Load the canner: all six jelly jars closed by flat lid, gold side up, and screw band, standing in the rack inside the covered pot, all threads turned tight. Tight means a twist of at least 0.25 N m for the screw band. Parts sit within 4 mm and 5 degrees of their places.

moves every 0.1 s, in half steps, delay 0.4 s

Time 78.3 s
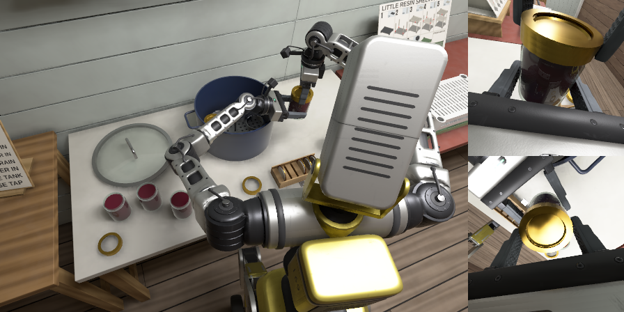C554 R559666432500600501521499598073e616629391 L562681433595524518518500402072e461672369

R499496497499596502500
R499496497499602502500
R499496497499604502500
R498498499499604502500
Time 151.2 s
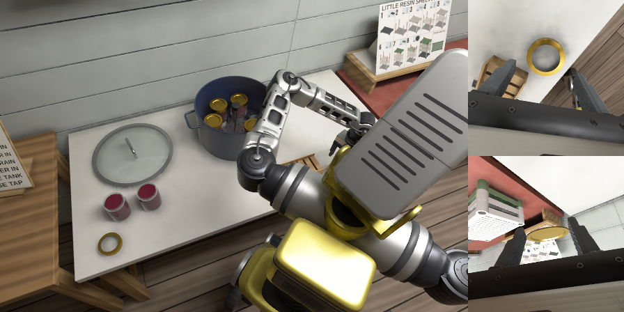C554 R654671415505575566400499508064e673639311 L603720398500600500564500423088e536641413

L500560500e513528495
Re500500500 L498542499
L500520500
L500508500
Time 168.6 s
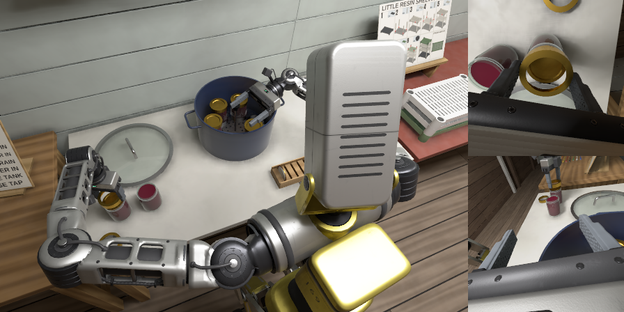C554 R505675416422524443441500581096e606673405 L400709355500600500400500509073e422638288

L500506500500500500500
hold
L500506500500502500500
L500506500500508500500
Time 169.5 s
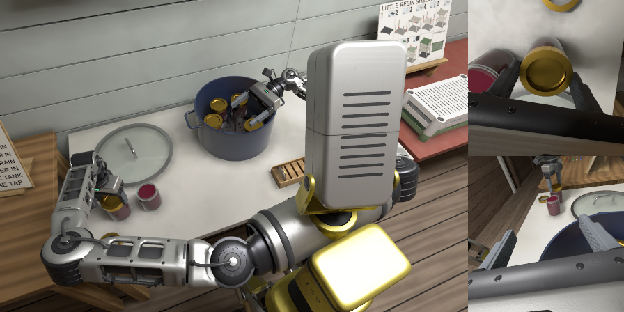C554 R505675416422524443441500581096e606673405 L400713355500600500401500513073e422639289

L500506500500608500500
L500506500500608500500
L500506500500608500500
L500506500500608500500e500500500
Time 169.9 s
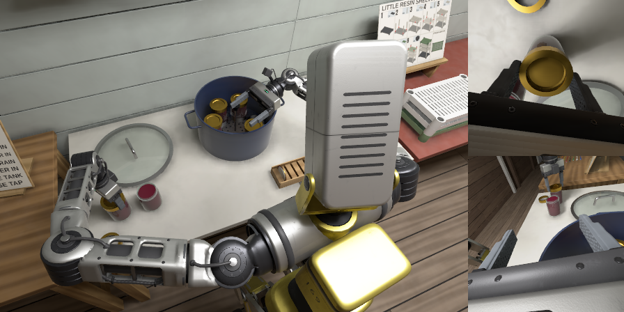C554 R505675416422524443441500581096e606673405 L400713355500600500423500564073e422639289

L500506500500608500500
L500506500500608500500
L500506500500608500500
L500506500500608500500
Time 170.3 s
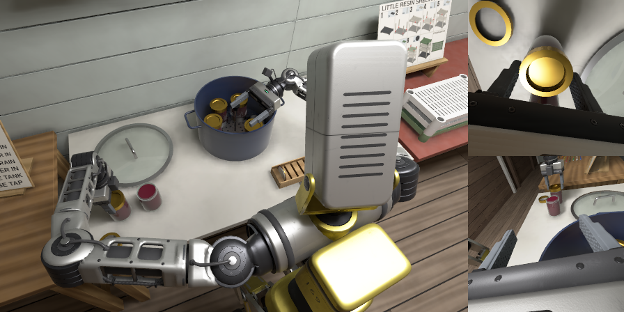C554 R505675416422524443441500581096e606673405 L400714355500600500493500600073e422640288

L500506500500610500500e500496504
L500506500500610500500
L500506500500608500500
L500506500498608499500
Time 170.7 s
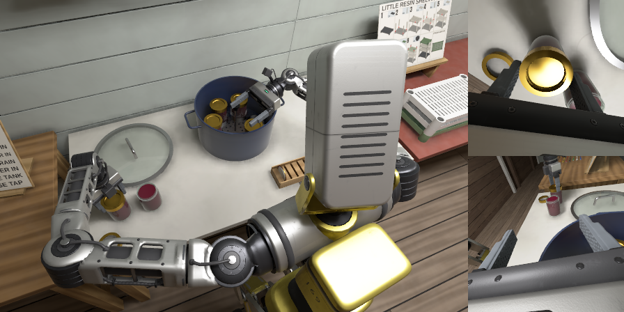C554 R505675416422524443441500581096e606673405 L400714354500600500574500567073e422641288

L500506500499608502500
L500506500500608500500
L499506497498608499500
L499506497498608499500e500498504
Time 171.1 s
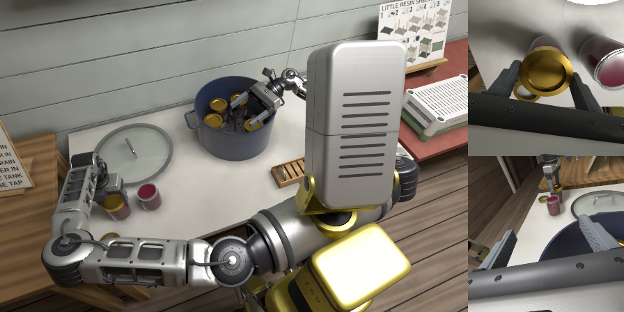C554 R505675416422524443441500581096e606673405 L400714355500600500600500492073e422641289

L499506497500608500500
L499504497499608502500
L499504497499608502500
L499504497498608499500
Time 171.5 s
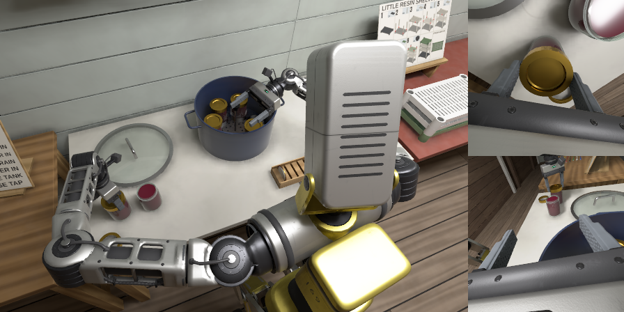C554 R505675416422524443441500581096e606673405 L400714355500600500571500429073e422641288

L499504497498608499500
L499504497500606500500e500498500
L500504500500598500500
L500504500499586502500
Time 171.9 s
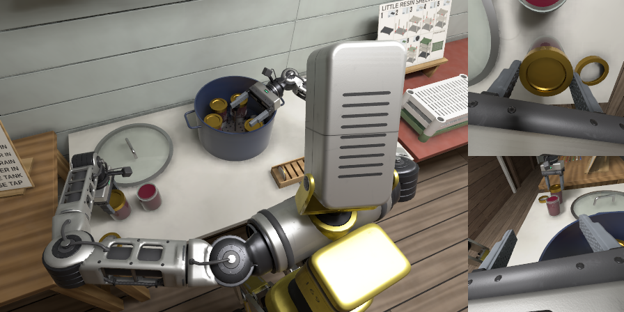C554 R505675416422524443441500581096e606673405 L400714355500600500497500400073e422642288

L498504499500558500500
L498504499500530500500
L498504499500512500500
L498504499500504500500
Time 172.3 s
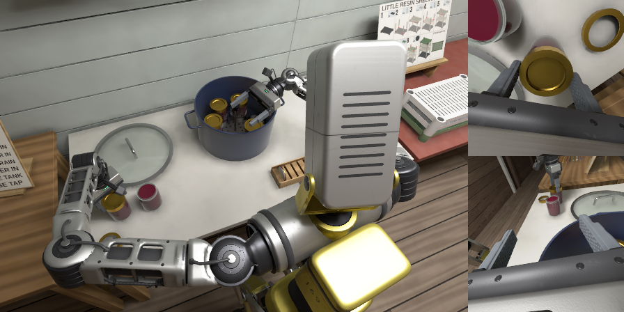C554 R505675416422524443441500581096e606673405 L400715355500600500425500434073e422642288

hold
hold
R498502499 L498496499
R499502497 L498486499
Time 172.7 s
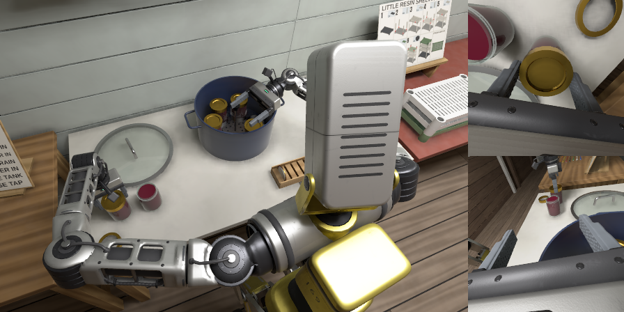C554 R505675416422524443441500581096e606673405 L400715355500600500416500446073e422642288

R501502498 L500460500
R503500499 L504432502
L510414507500494500500
L520406514500484500500e503468504
L543404527500468500500
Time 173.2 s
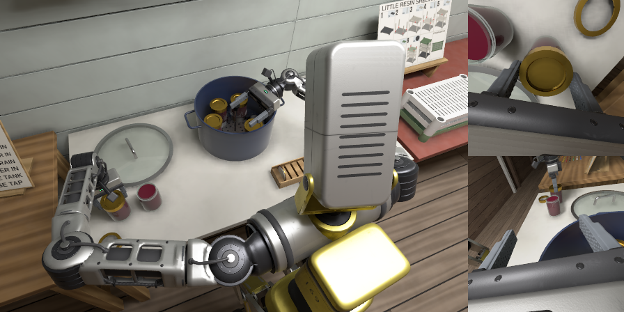C554 R505675415422525443441500581096e606673405 L400711355500600500416500446073e422641287

L565404535500452500500
L579406543500444500500
L584408546500440500500
L584410546500438500500
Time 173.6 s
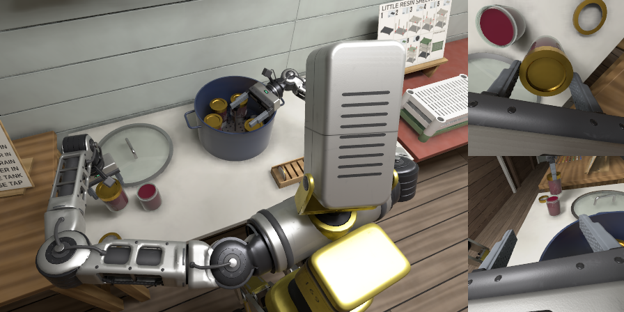C554 R505675415422524443441500581096e606673405 L405692358500600500424500435073e422635288

L584416548502438501500e519450549
L584436548502438501500e522452548
L584458546500438500500e523462550
L583480545500438500500e525470551
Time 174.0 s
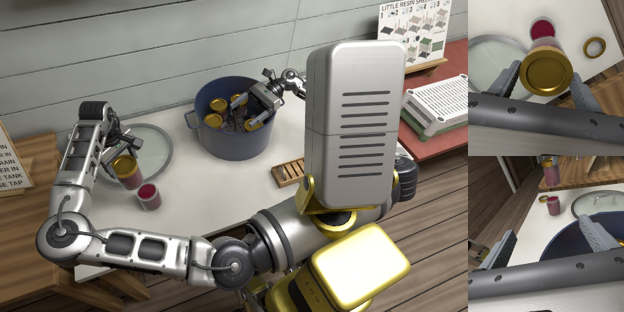C554 R505675415422524443441500581096e606673405 L423672367500600499459499409073e424627296

L583492545500438500500e526474552
L584496546500438500500e529476551
L584498546502436501500e532478555
L583498545502436501500e536478554
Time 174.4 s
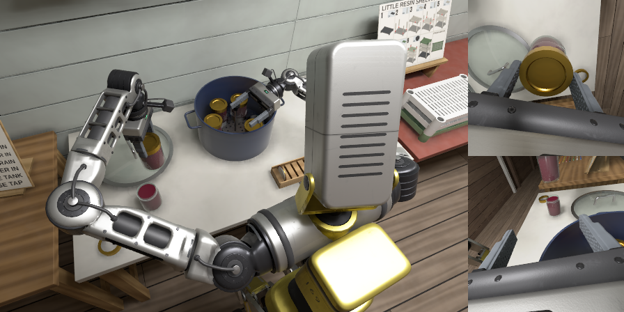C554 R505675415422524443441500581096e606673405 L441663377499600499505499400073e430618307

L583498545501438498500e543478555
L583496545500438500500e549478556
L584496546502438501500e553480556
R495500496 L584496546502438501500e556482555
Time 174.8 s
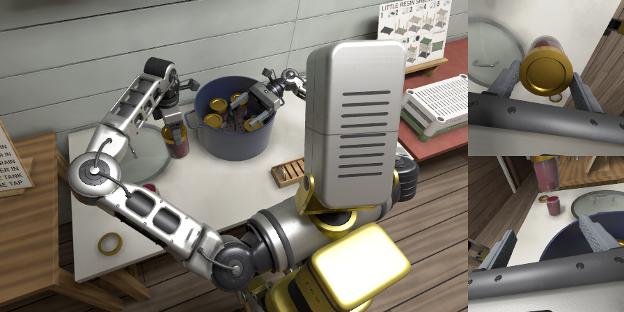C554 R505675415422524443441500581096e606673405 L457663386499600499545500411073e435615316

R487504490 L581500544500440500500e560486552
R468512474 L568510538500448500500e552492544
R446518459 L553518529502460501500e539500534
R434520452 L530514516502476501500e524502520
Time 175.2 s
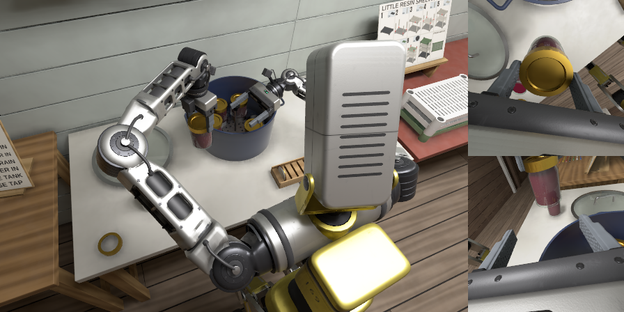C554 R505675415422524443441500581096e606673405 L476663396500600500581500441073e445610329

R434520452 L513508506500490500500e509502509
R454512465 Le502500501
R475508482500502500472
R492504494 L500498500500500500500
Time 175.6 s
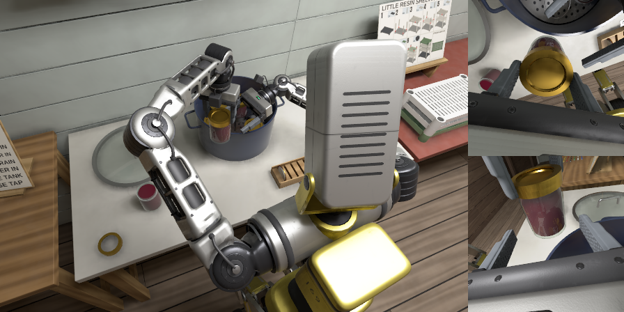C554 R494679408422524443441500581096e600676405 L490666404499600500596500473073e457609340

hold
hold
L503496499
R500498500502500501496
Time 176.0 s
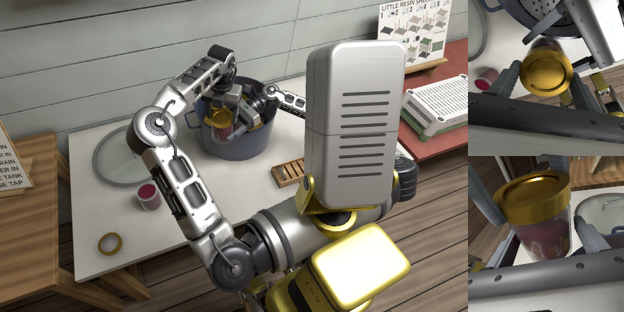C554 R488681403422524443441501581071e596677404 L490667404499600499597500475073e458609340

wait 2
R498500499500500500500 L500498500499506497500
L500498500499518497500
L501498498501544498500
L503496499501568498500
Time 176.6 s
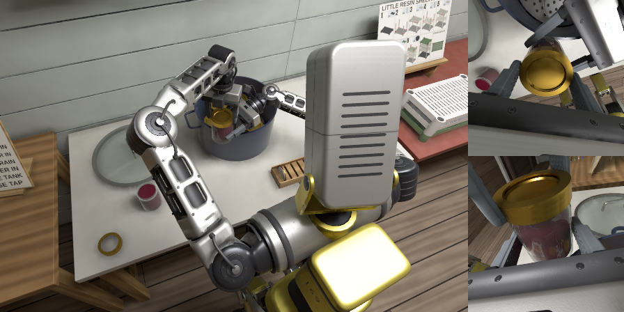C554 R488681403421524443441500581071e596677404 L490667404499600500597501475073e458609340

L503496499498586499500
L502498501499598497500
L500498500499604497500e492514503
L500498500499604497500
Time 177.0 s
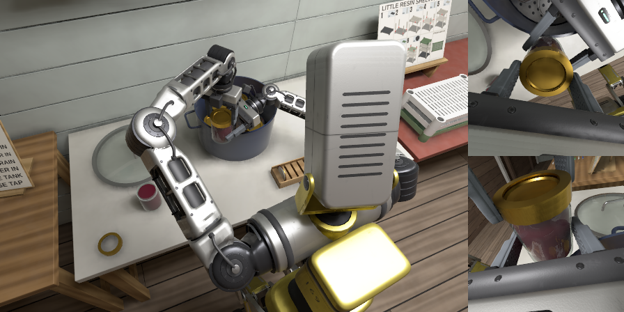C554 R488681403421525443441500581071e596677404 L490667404499600500584501446073e457611340

L503498499499602497500
L503498499498604499500
L503498499498604499500
L503498499498604499500e496512503
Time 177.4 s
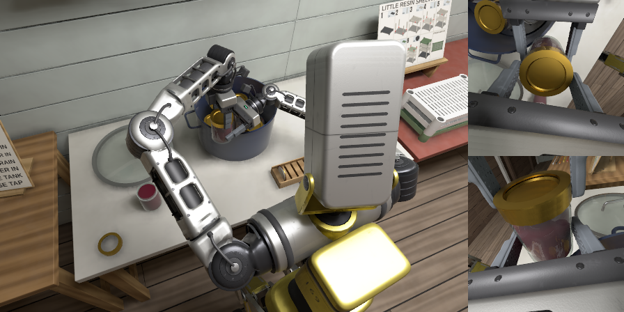C554 R488681403421524443442500581071e596677404 L490667404499600500534500406073e455613341

L502498501499604497500
L502498501499602497500
L502496501501594498500
L503496499500586500500
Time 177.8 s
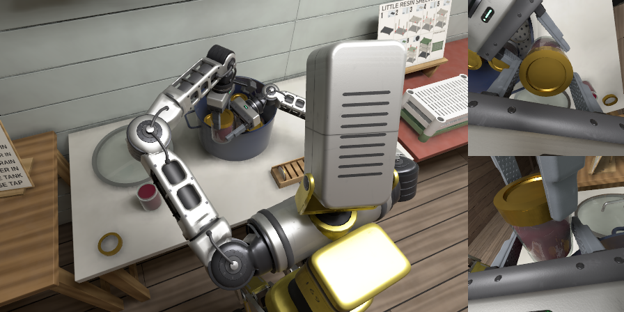C554 R488681403421524443441500581071e596677404 L490667404499600500449499414073e454618342

L503496499500566500500
L503498499499548497500e500500500
L500498500501532498500
L500496500500524500500
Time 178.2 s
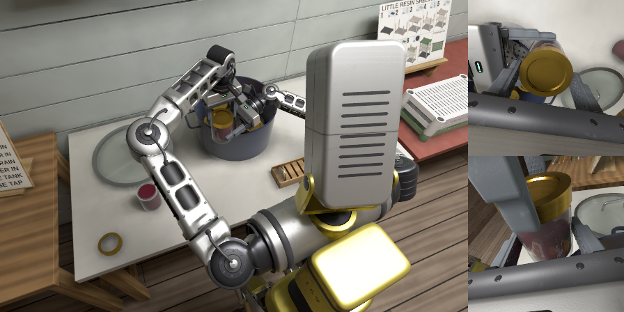C554 R488681403421525443442500581071e596677404 L490667405499600500408499461073e453620343

R502498496 L501496498500522500500
L501498498500522500500
hold
L500498500500506500500
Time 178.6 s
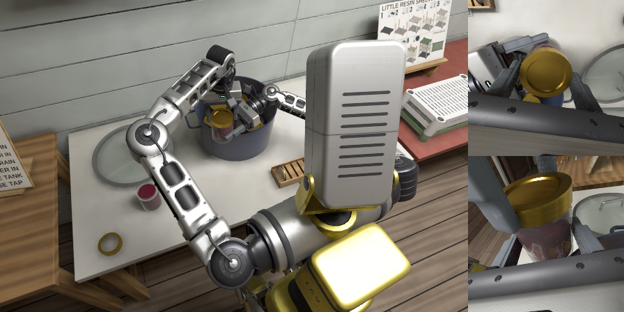C554 R487681403420524445443500582071e596677404 L490667405500600500400500492073e453621343

L500498500500502500504
hold
hold
hold
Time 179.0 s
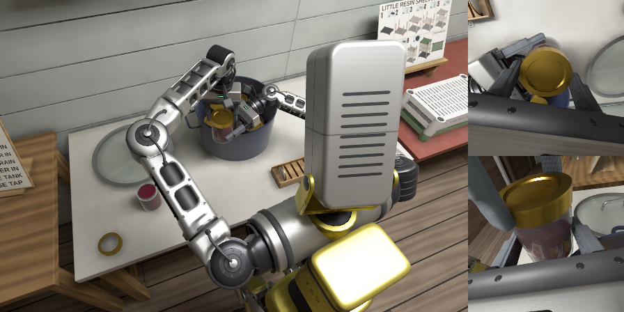C554 R487681403421525444442500582071e596677404 L490667405500600500400500501072e453622343

hold
L500498500500512500500
L500498500500520500500
L501500498500524500500
L501500498500526500500
L501500498500522500500
R501498498500494500507 L500498500500518500500
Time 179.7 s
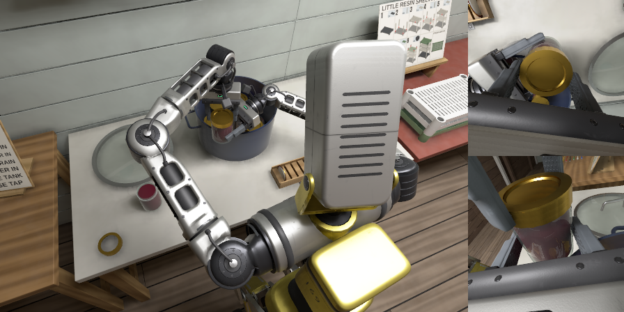C554 R487681403420525445443500582071e596677404 L490667405500600500400500506073e453622344

R501498498500494500505 L501498498500516500500
L501498498500514500500
hold
hold
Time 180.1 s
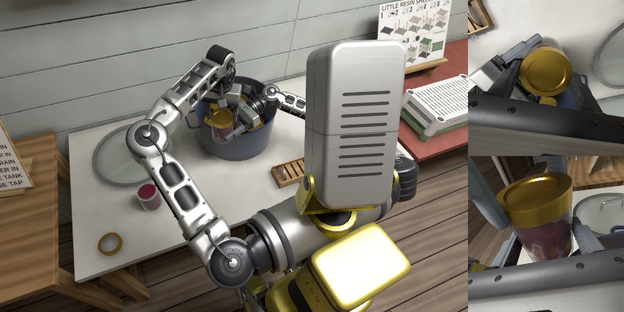C554 R487681403420525445443500582071e597677404 L490667405500600500402500518073e453622344

hold
L500500500500506500500
hold
hold
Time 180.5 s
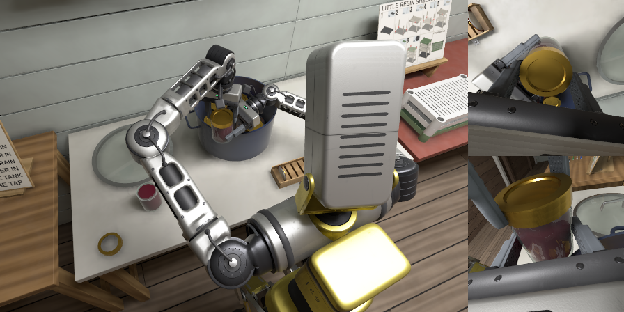C554 R487681403421525445443500582071e596677404 L490667405500600500403500524073e453622344

L501498498
R504498497500496500524
R503498499
R502500501
hold
R502500501 L500496500500498500500
R510498507
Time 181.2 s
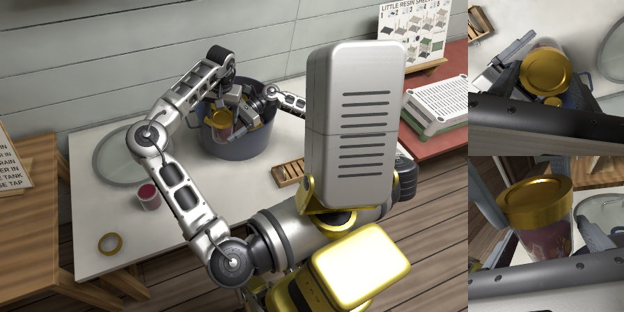C554 R488681403421525444442500582095e596677404 L490667404500600500403500526073e453623344

R522494515
R541488530 L500496500500498500500
R557482540 L502496501500494500500
R562484538501500498500 L504494506500482500500
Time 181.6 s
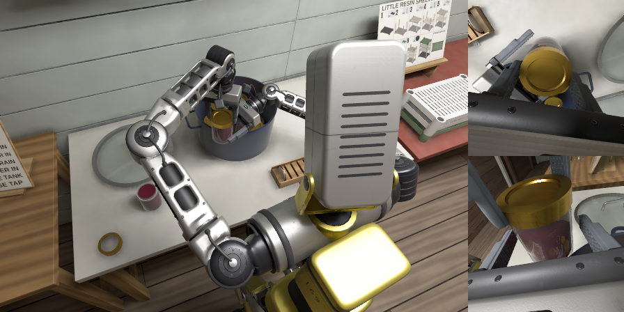C554 R488681403422525443441500581095e596677404 L490667404500600500403500526073e453623344

R561488526503502495500 L505492513500462500500
R566496500505506489500 L508492521500434500500
R576502478508508482480 L512496530499412502500
R589506466513510477500 L514496535501400503500
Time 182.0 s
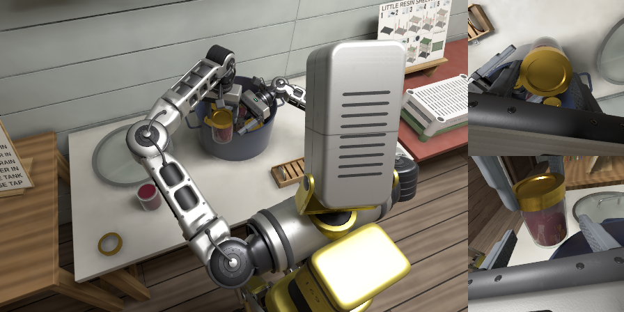C554 R499678411422525443442500581095e603675405 L490667405500600500402500519073e453622344

R595508463514512474500 L514496535502396501500e540488519
R597516462514512474500 L514496535502394501500e543490520
R597528462514512474500 L514496537502392501500e545496521
R597554462514512474500 L514498537502394501500e547500522
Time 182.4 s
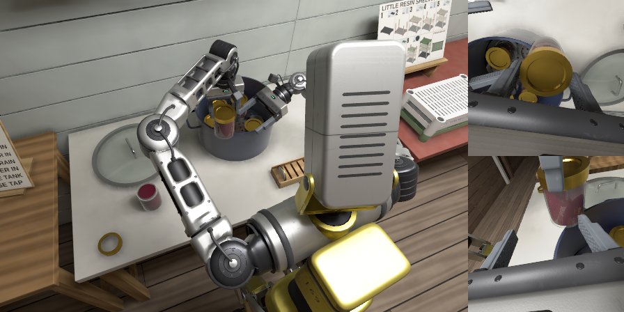C554 R513677409422536449446502584078e616672403 L492667410500600499405499468073e458622347

R595580463513512473500 L514498537502394501500e552502522
R583594468511510476500 L513498535502398501500e552506520
R566600476510508483500 L512498530502408501500e552510520
R541594484507506490500 L510498522500432500500e544508514
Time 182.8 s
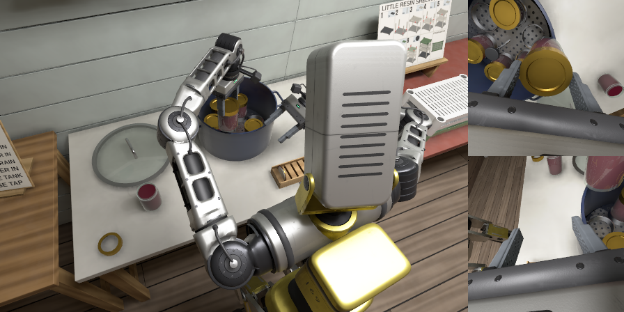C554 R537684399428559464456501590075e643661392 L496667419500600499467499406073e470620353

R517580492 L507496514500458500500
R505554498 L501496507502480501500
R500528500
R500510500 L498496499500500500500
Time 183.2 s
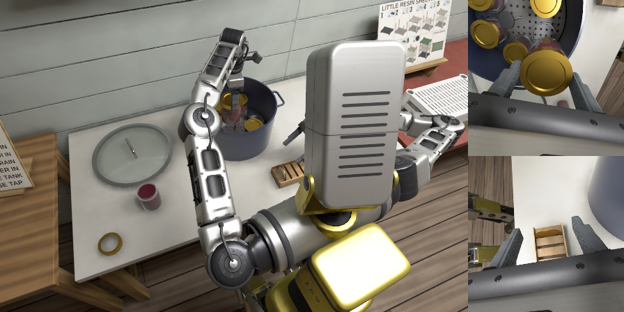C554 R552705394434570473463500593075e654656382 L498667426500600499532499405073e481622357

L501496498
R500500500
hold
hold
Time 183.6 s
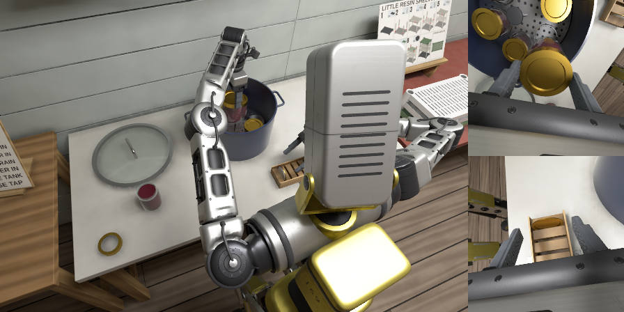C554 R552713393434570473462500593075e654658382 L498667427500600500541500409073e483623357

hold
R497504496 L498504499500498500500
R492510494501502498500 L497518501
R483524490 L497550501501498498500
R475536486500502500500 L497580501501498498500
R473544487500502500500 L497602501
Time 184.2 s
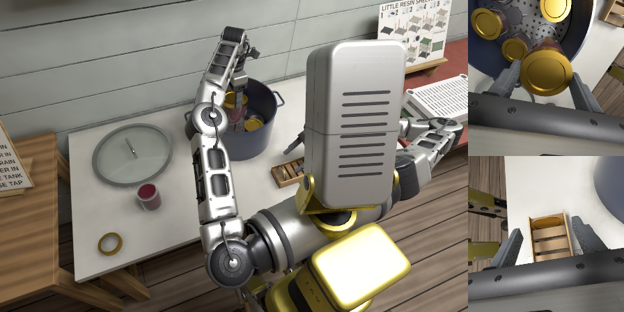C554 R552713394434570473463500593075e654659382 L499667427500600500541500409073e482623357

R475542488 L500610500
R484528492 L501608498
R491514496500500500486 L499596497
R496506498 L501570498
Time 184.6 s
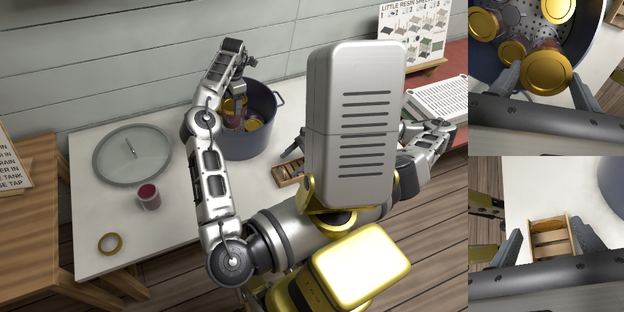C554 R548719391434571474464500593075e650664384 L498681427501600500542500409073e477630358

L500546500
L500532500
R500502500500502500496 L500526500
L500518500
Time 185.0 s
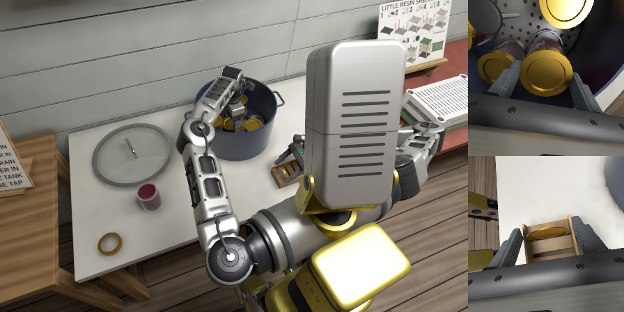C554 R545724390434571474464500593064e648667385 L498702427501600500542500409073e475638359

L500508500
R500502500
hold
hold
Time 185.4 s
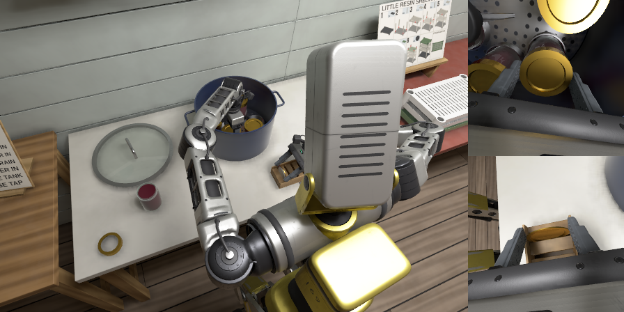C554 R545725390434571474465501593064e648667385 L498711427501600500542500409073e476644360

L500502500500500500512
hold
hold
L501498498
L501488498
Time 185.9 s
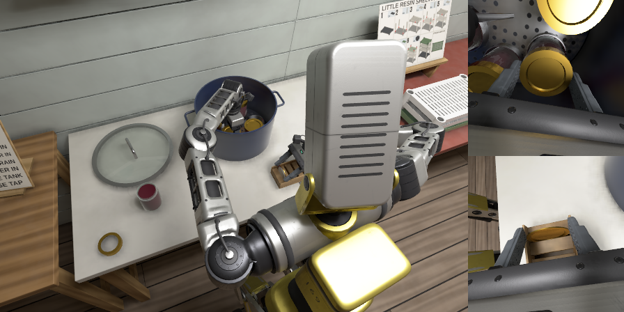C554 R545725390434571474465501594064e648667385 L498712427501600500542500409073e476644359

L500474500
L499448502
L498426499500498500500
R500494500 L494412495500496500500
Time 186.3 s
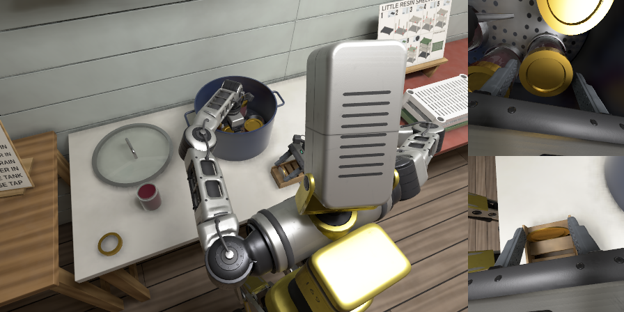C554 R545725390434571474465501594064e648667385 L498712427501600500542500409085e476644359

R500478500 L487410490498490499500
R500444500 L466418473498474499500
R496416500504496500500 L445432457500458500500e435442459
R477414498514488502500 L430456443500448500500
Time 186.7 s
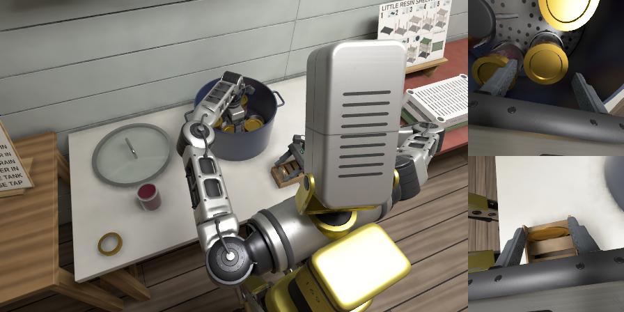C554 R545725390434571474465501594064e648667385 L498699427501600501543500410085e474635358

R452428493527478508500e470498530 L422480435497442501500
R419458493545464512500e434520551 L419494433498440499500
R391484493563450516500 L418500435500438500500
R374496492572442516500 L418502435498438499500
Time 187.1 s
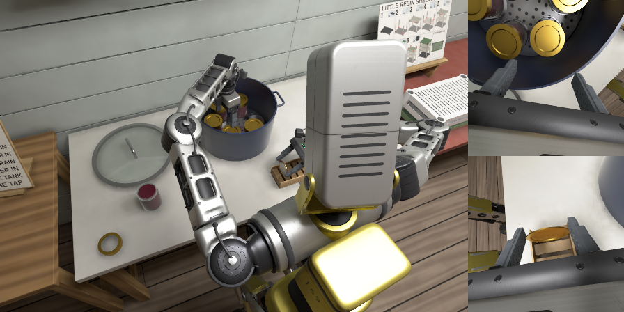C554 R544714390434571475464499593064e649663386 L491684422501600501559500419085e466627353

R371500493576440513500 L419500433498440499504
R369500492578440512500 L419500433497440501500
R369500492577438510500 L419500433497438501500
R371502493577438505500e359482523 L420500434500438500500e461492427
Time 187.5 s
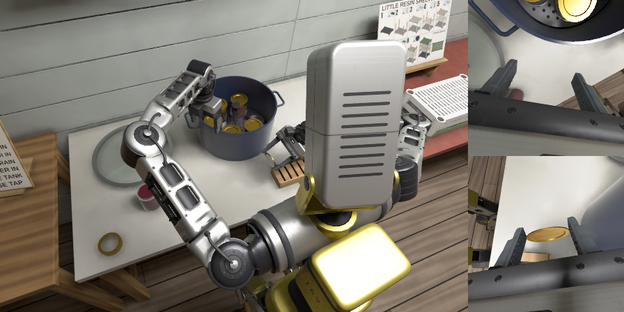C554 R524704388434573482439461569064e629670399 L471681406500600501591500458085e445620335

R371502493578438503500 L420500434500440500500
R372500491577438501500 L419500433497440501500
R372502491577438496500 L418500435497440501500
R371502493576436493500 L420502434500440500500
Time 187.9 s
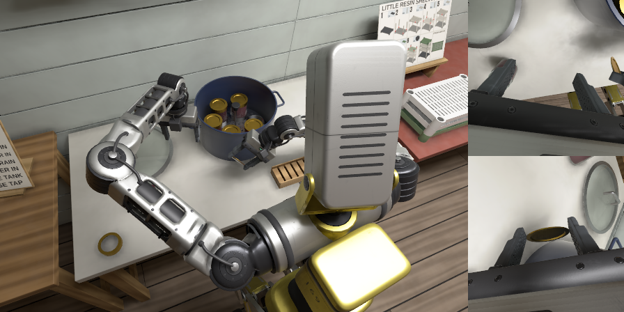C554 R496703387434575494425434504064e598670407 L453681391500600500600500504089e434619319

R373500494575438491500 L420508434500440500500
R385500495569444490500 L419528433499440502500
R403500495557452491500 L418552435499440502500
R437500497538468494500 L420574434498440499500e482560445
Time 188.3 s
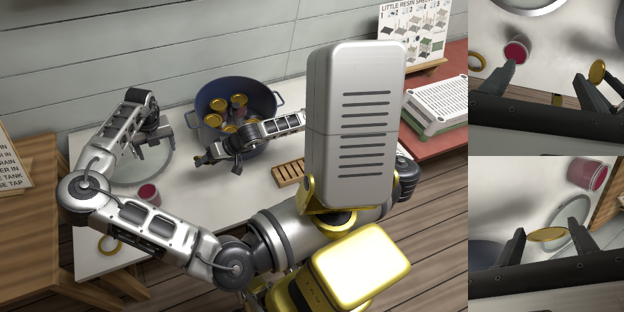C554 R471704385434575505436448443064e575664406 L438681378500600500590500543089e429620307

R469500501520484496500 L423588438498442499500e486562449
R489502504 L436596448499452502500e492548465
L452594462501464503500e495542478
L473588477499480502500e496534494
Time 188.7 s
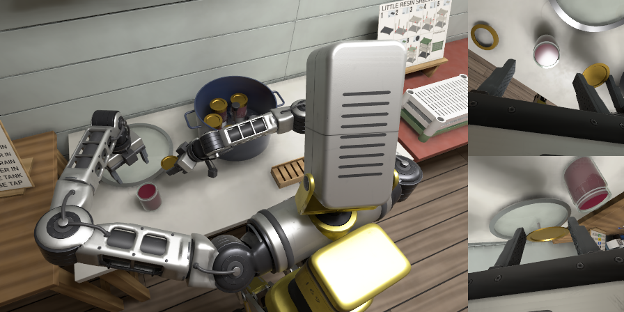C554 R444703383436575516471495405064e548653393 L418689362500600500557500582089e423630289

R500502500500500500500 L489576490500492500500
L498550499
L500526500
L502510501
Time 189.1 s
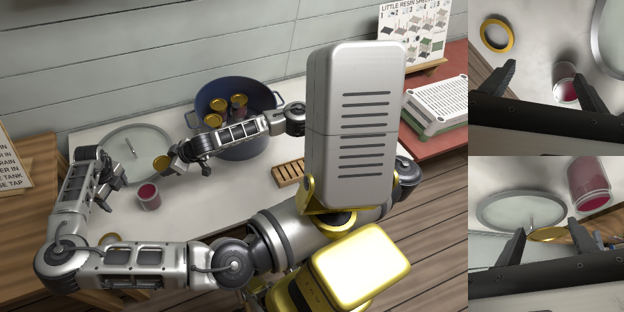C554 R442704383436575517475501403064e546653391 L405710352500600500527500596089e422639284

hold
L500500500
hold
B500500502
